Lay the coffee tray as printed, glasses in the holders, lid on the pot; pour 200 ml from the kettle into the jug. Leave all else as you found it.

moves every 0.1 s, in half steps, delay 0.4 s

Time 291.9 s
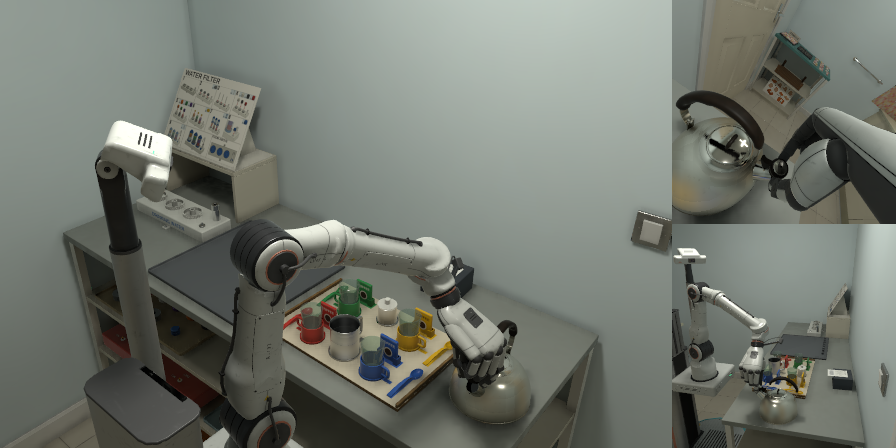C529 R576743522500600500577500436014t521539676i522587677m509562591r486558581l469558573e470641482

Rt502510498i502489497
Rt501505499i501495499
Rt500499500i500501500r500499500
Ri500501500
Rt500498500i500502500
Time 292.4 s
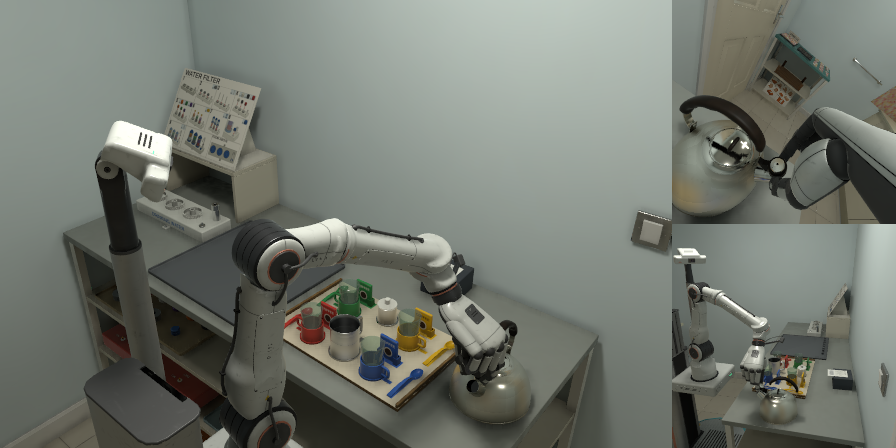C529 R576742522500600500577500436013t521540676i522586677m509564589r486561580l469559572e470641482

Rt500498500i500502500
Rt500497500i499502500
Rt500493500i499510500m500498504r500500504l501498504
Rt501494500m500497506r500498505l500498504
Rt501498500m500499511r500496506l501497508
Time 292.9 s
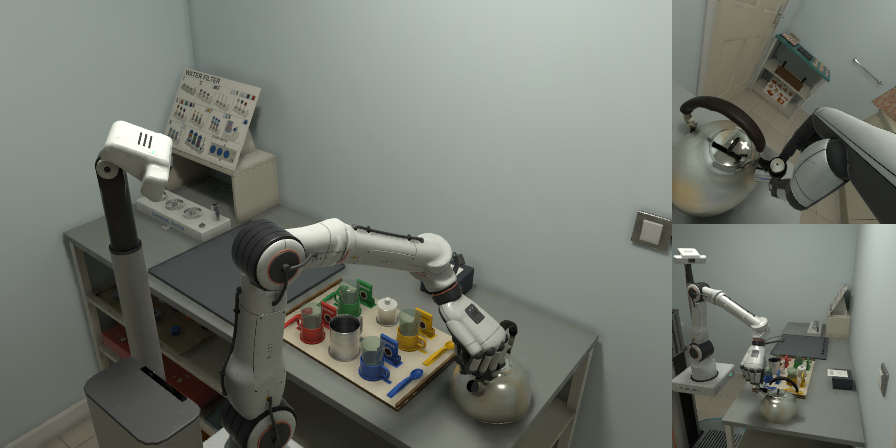C529 R577742522500600500577500436017t521538676i522589678m509564589r486560580l469559572e470641482

Rt501502500r500498508l500499505
R499492497t500502500m499500507l500500504
R499478497m499500503r500501505l500500502
R500458500m500500503l501500502
R503440504m500501503r500500502l501500502
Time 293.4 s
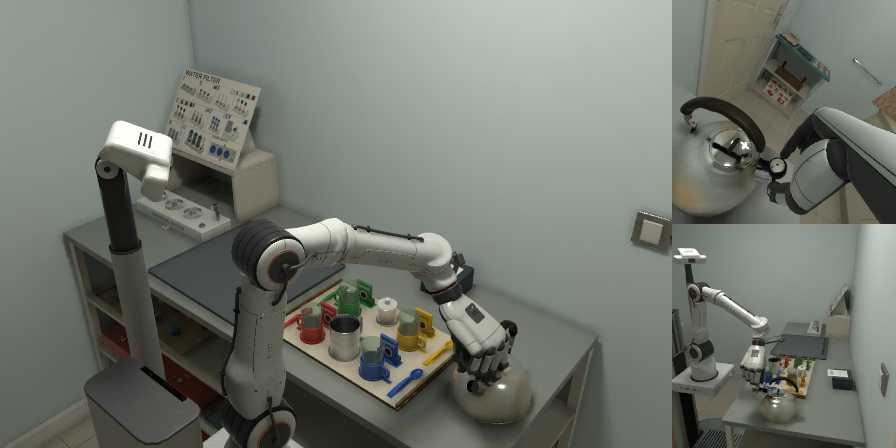C529 R577742523500600500577500436027t521532676i521599678m509561598r486557586l469556579e470641482

R511430517497498492500l501500502
R526432536494498481500l500499502
R541438555491496470500
R554444573488494462500
R557454577489494460500
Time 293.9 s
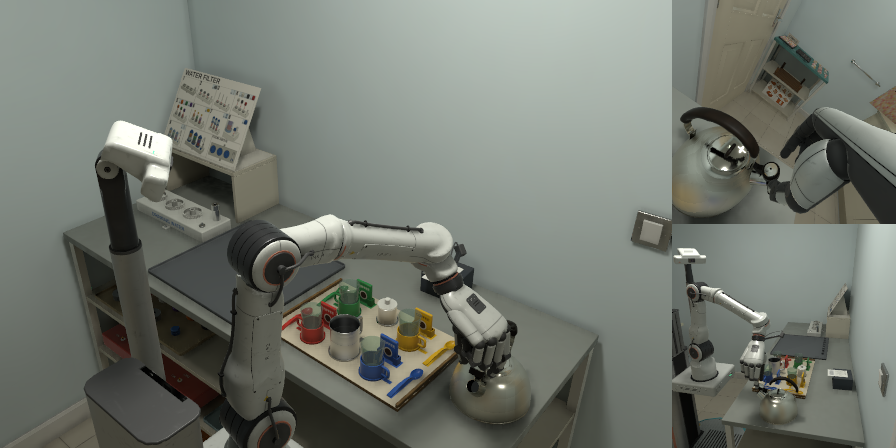C529 R577732523501600500577499436026t521534676i521600678m509562604r486557593l470556583e467641481

R552466568490494463500
R538482552492494471500
R524498533496494482500
R512504515499496488500
hold
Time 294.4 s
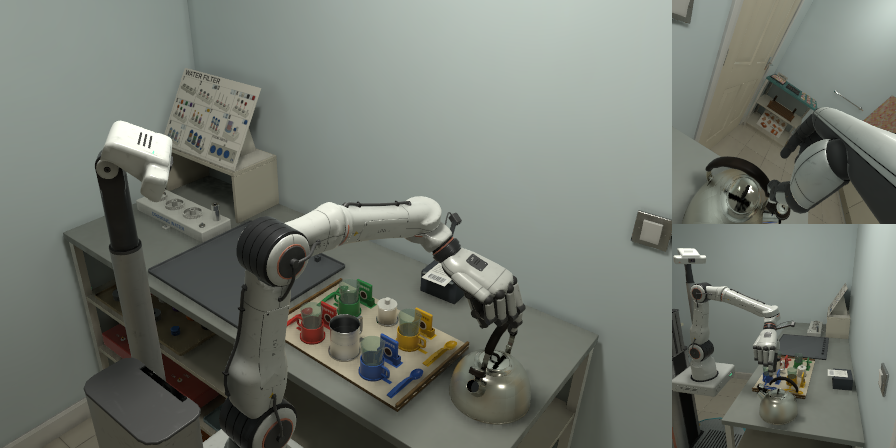C529 R591716539530595491575471441026t521534676i521600678m509562605r486557593l469555585e474642490

R500498500
hold
hold
Rt506503501i500505500m500500502
Rt541522496i500527500m499503524r500498506l501500502
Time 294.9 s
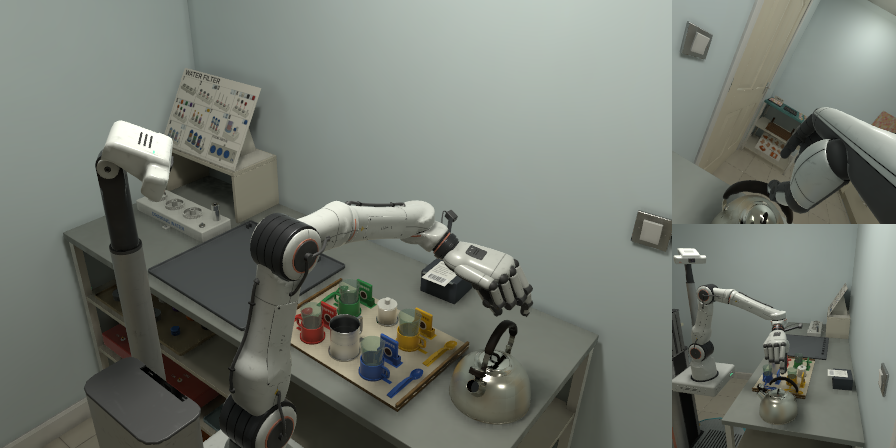C529 R597715545542590489572460444026t521534676i521600678m509562605r486557593l469555585e476643493

Rt568550479i504563489m497537563r497512548l499501523
Rt565574455i510585469m494611562r490571577l489532557
Rt526583440i513570462m499649510r489634545l475592550
Rt489566449i512535474r491632492l473609513
Rt481536472i507514487r498576467l483581478
Rt489511492i503501499m501508492r500522482l496531479
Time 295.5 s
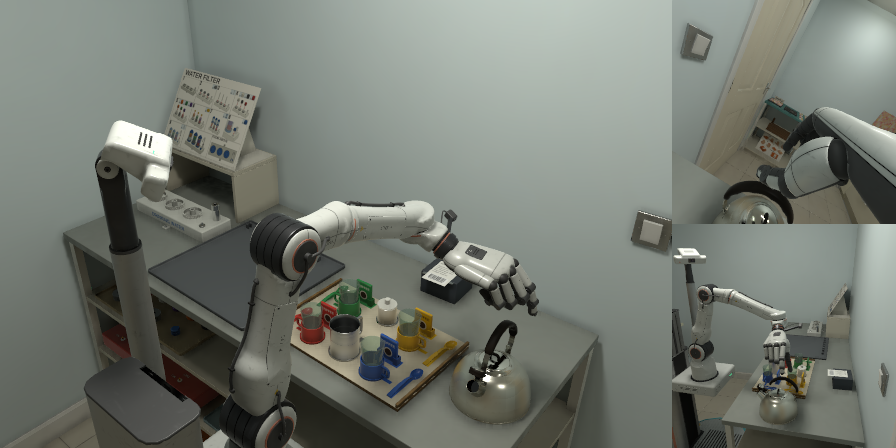C529 R597715546542590489572460444032t591581657i525664668m505604673r483572648l469559615e476643493

Rt499500500i499477515m500487510r501499501l499508493
Rt505495504i497441521m500452523r503471518l502489508
Rt505493505i496430508m500426514r505440519l507462517
Rt506493505i497444492m500429499r505427506l510443508
Rt504495503i499473491m500458492r503445491l509447495
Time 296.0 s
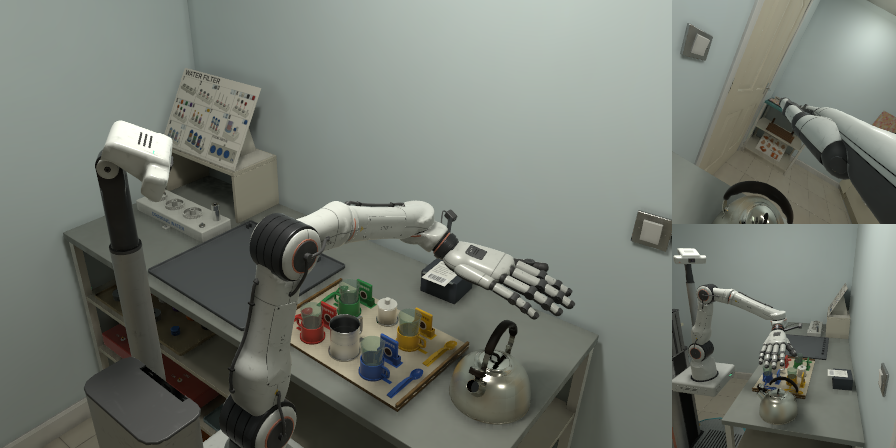C529 R597715546542590489572460444041t584645606i537700642m506715648r475703641l442671624e476643493

Ri500490496r502471490l505469492
Ri500496498m500492496r501489495l502487496
Rl502494498
R502506496
R506518497
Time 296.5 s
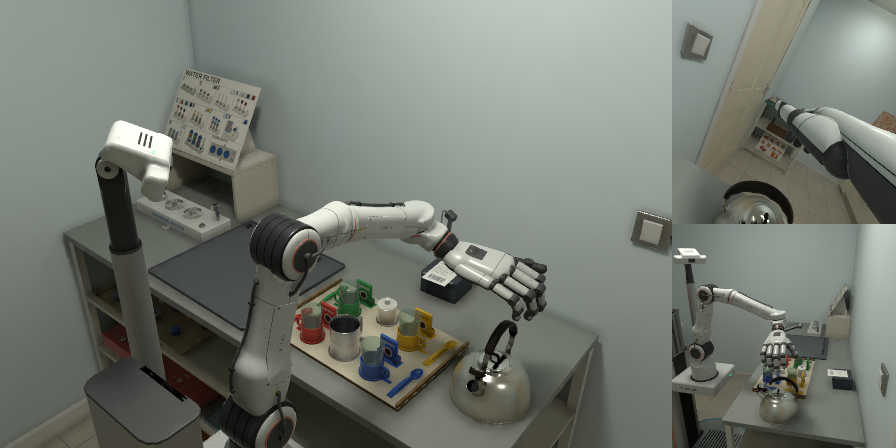C529 R597715546542590489572460444000t591636613i533617651m506624662r481615652l453603632e476643493

R513536498
R519552499
R521562499
R521562499
R518558500
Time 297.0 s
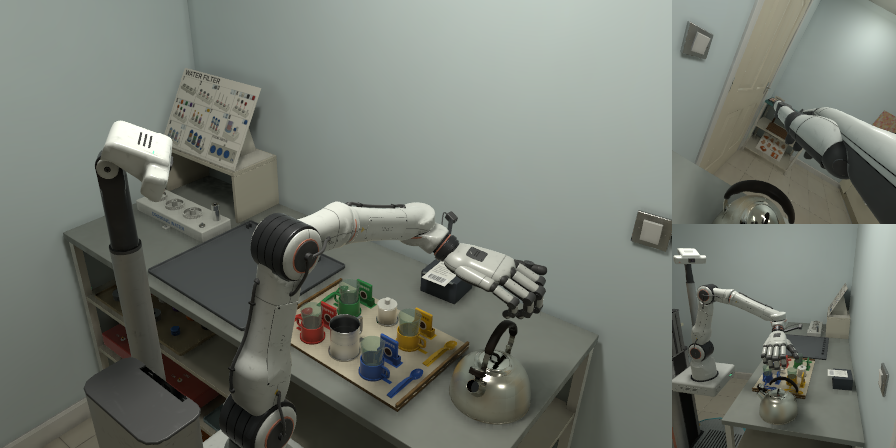C529 R598719545542590489572460444000t591636613i533614649m506619658r481612650l455598630e478644494

R513554500
R508552502
R505550503
R499544506
R490536511
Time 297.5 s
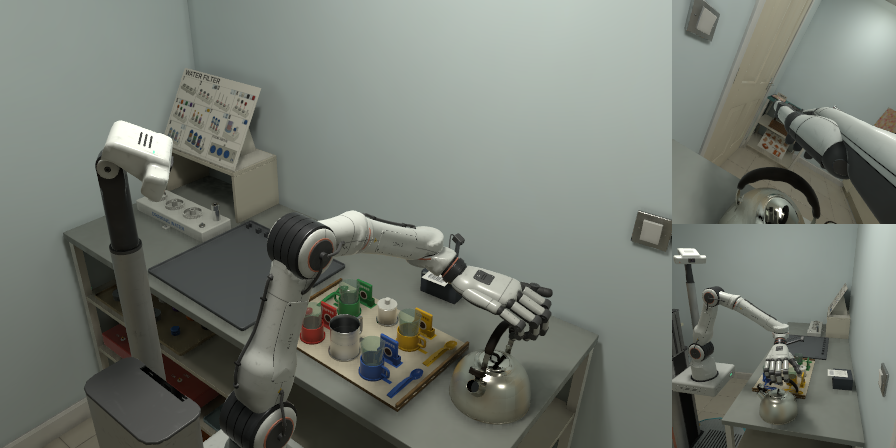C529 R604734546542590489573460444000t591636613i533614649m506619658r481612650l455598630e485647500

R485526512
R483518511
R487512507
hold
hold
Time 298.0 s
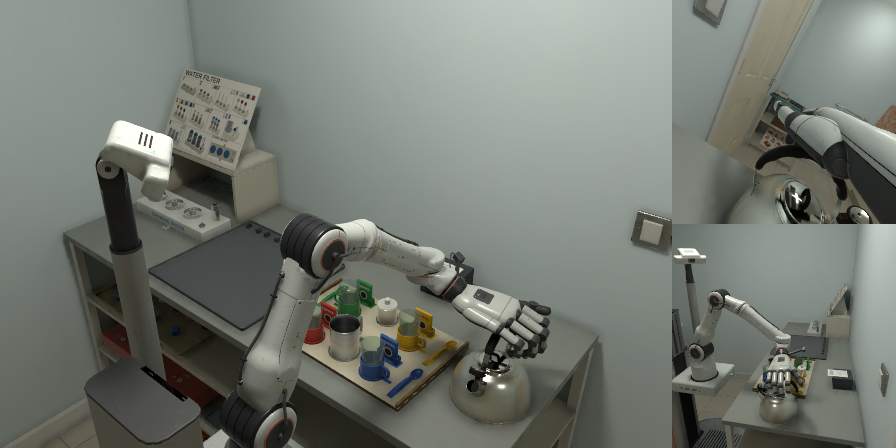C529 R603747548542590489572460444000t591636613i533614649m506619658r481612650l455598630e488650505

hold
hold
R498498499i500494504m499493504r499494504l498494503
Ri501494504m498493504r497493504
Ri502491501m499493504r498487496l499490496
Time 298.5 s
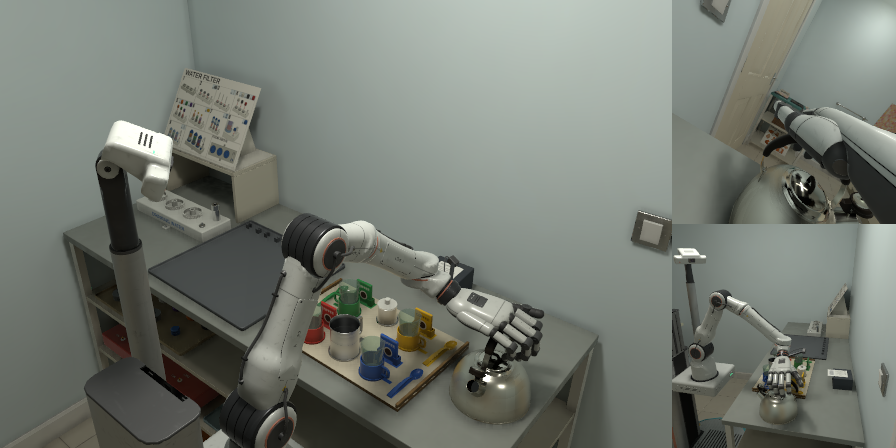C529 R602749550542590490573460444000t591636613i533614649m506619658r481612650l455598630e488650506

Ri501488496m501487495r500487495l500490496
Ri500488496m502487495r501488495l500490495
Ri499489495m501487495r502489494l501491495
Ri499489494m500488494r502489494l502492495
Ri499489494m500488493r502490493l503492494
Ri499490494m500489493r501490493l503493494
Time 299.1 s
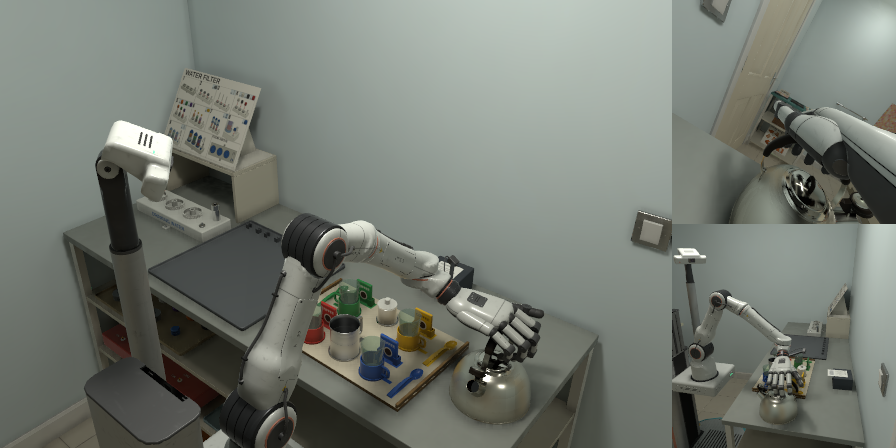C529 R602749550542590490573460444000t591636613i534599649m506602658r480594649l454583628e488650506

Ri499491493m501489492r501491492l503493494
Ri499491493m501490492r501491492l502494493
Ri499492492m500490492r501492492l502494493
Ri499492492m500491491r501492492l502495493
Ri499493492m500492491r501493491l503496493
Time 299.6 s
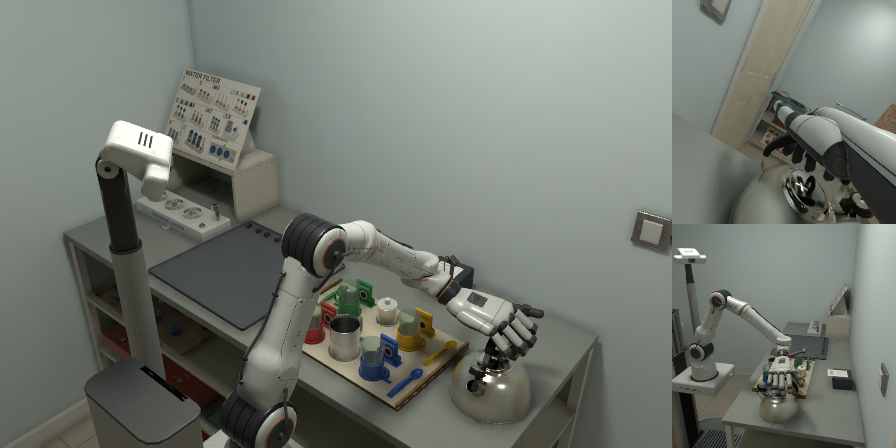C529 R602749550542590490573460444000t591636613i533584641m506586649r482579638l457572619e488650506

Ri499493492m500492491r501494491l502496493
Ri501494492m500493490r501494491l502496493
Ri499494491m500494490r501495491l501496493
Ri499495491m500494490r501495491l501497493
Ri499496491m500495490r500496491l501497492
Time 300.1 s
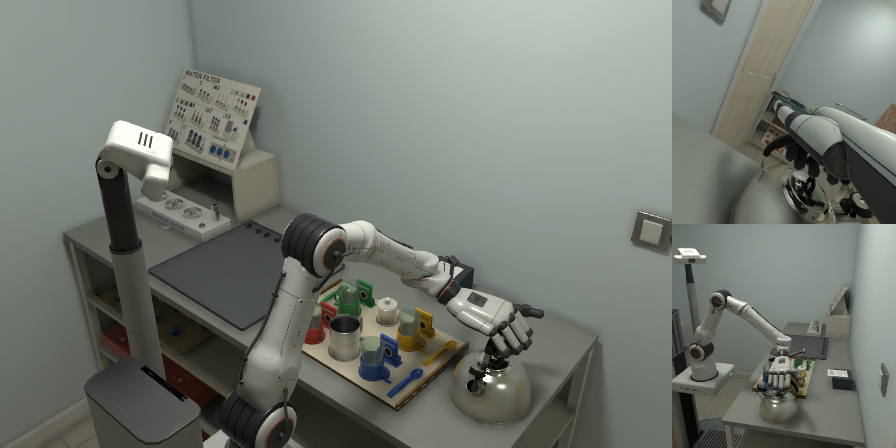C529 R602749550542590490573460444000t591636613i531569626m507569633r484565623l462563606e488650506

Ri499496491m500496490r500497491l501498493
Ri499497491m500496490r500497491l501498493
Ri499497491m501497490r501498491l502499493
Ri500498491m501497490r501498491l502499493
Ri500498491m500498490r500499491l501500493
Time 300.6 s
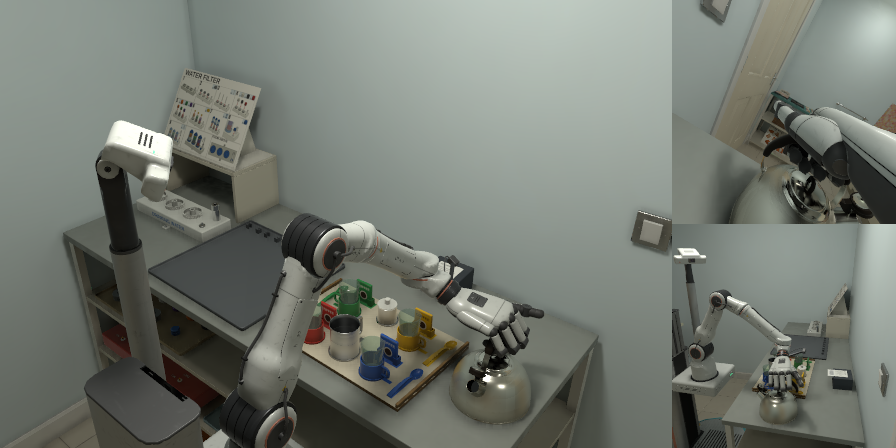C529 R602749550542590490573460444000t591636613i530562613m507560618r485558609l463558595e488650506

Ri500499491m500499490r500499491l500500493
Ri500500492m500499491r500500491l499500493
Ri500501494m500500492r500499492l499500493
Ri500502497m500501494r500498494l499499494
Ri500502498l500499495
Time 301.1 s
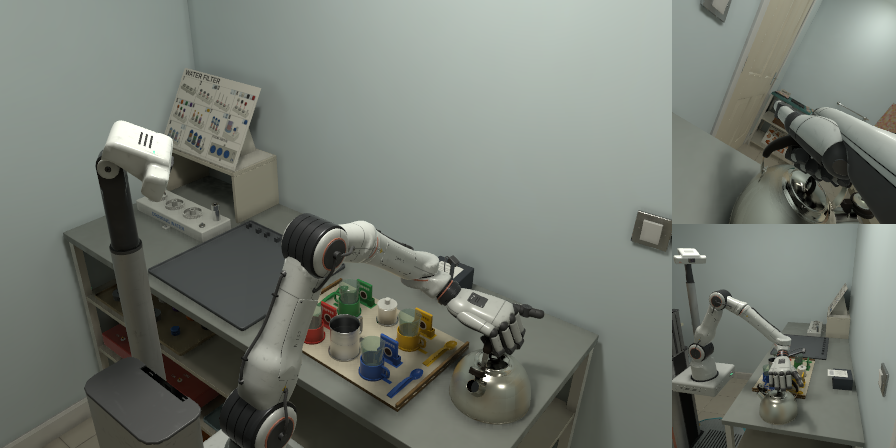C529 R602750550542590490573460444000t591636613i529558596m508556600r486555593l465556584e488650506

Rl501498495
Ri501502498r500500499l502498496
Rl503498496
Rl503499496
Ri500501500l502500497
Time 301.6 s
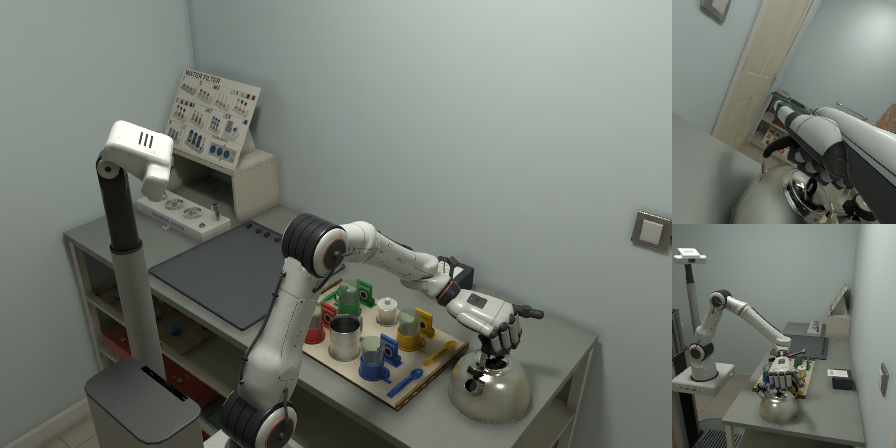C529 R602750550543590490573459444000t591636613i529559590m508557591r486553584l465554579e488650506

Ri499500501l500502499
Ri498499502l497503501
R499494497t499500500i502501502m500501503r498501503l492499502
R501494494t497502500m500501502r498501502l493499502
R504494493t495503499m500502501l495500502
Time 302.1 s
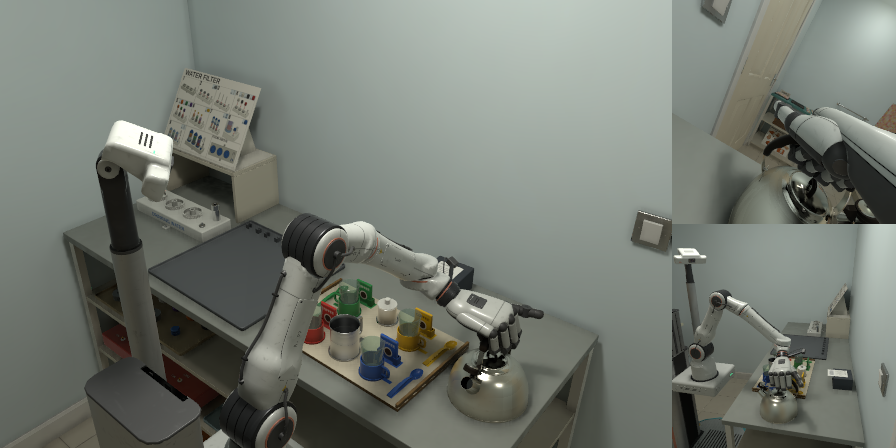C529 R602750550543590490572459444000t591636613i530561589m508557591r486553583l469551575e488650506

R504494493t493503499r499501501
R503496495t495502499i500501499r499501500
R503496495t494502499m500501499r500501500l499501501
R503494495499498502500t495502499i500500497m500500497r500500497l499500498
R503494495t495502499m500500497r500500497
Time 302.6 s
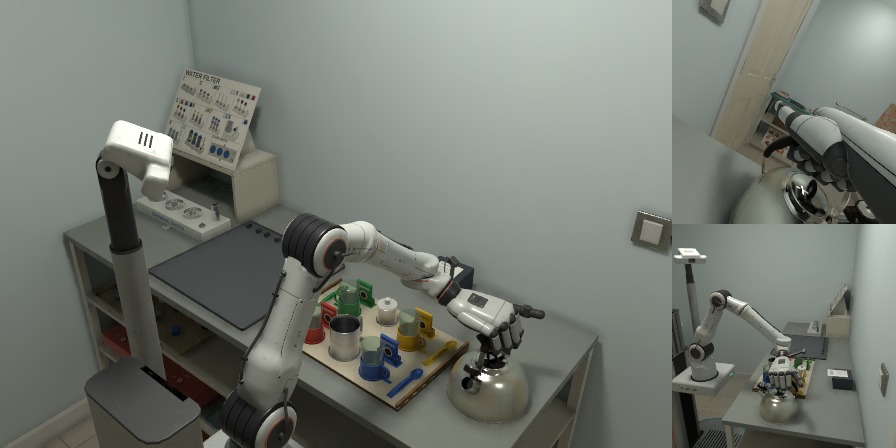C529 R603749549543590490572459444000t587638613i531561592m508558593r484554585l461551579e489651506

R503494495i501500497m500501497
R503494495t498501499i501500497m500501497r500501497
R503492495m500501497
R500490496t499500500i500500497m500501497r500501497l500500498
R498486499t499500500m500501497r500501498
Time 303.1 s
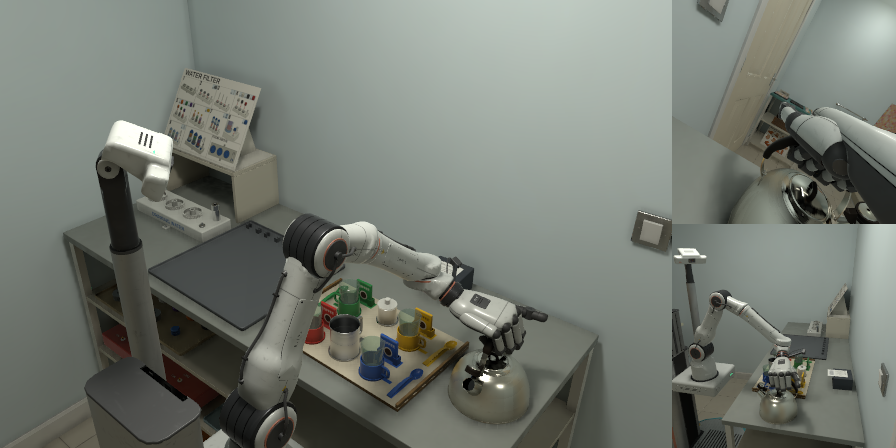C529 R604749548543590489572459444000t579641611i531560590m508559589r483555583l461551579e489651506

R498482499i500501497m500501497r500501498
R498476499i500501497m500501497r500501498
R495472497i500501497m500501497r500501498
R493458496497500505500i500501497m500501497r500501498
R490452493i500501497m500501497r500501498
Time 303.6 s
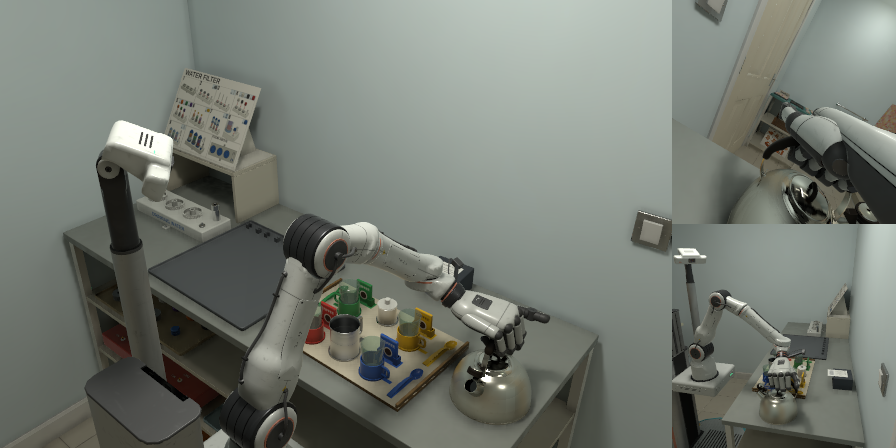C529 R605749548543590490572459444000t577642610i532560587m508561585r483556579l461550578e489650505

R491448491r500501498
R489450490i500501497m500501497r500501498
R491450491r500501498
R492456494m500501497r499501498
R494466495r499501498l500500499
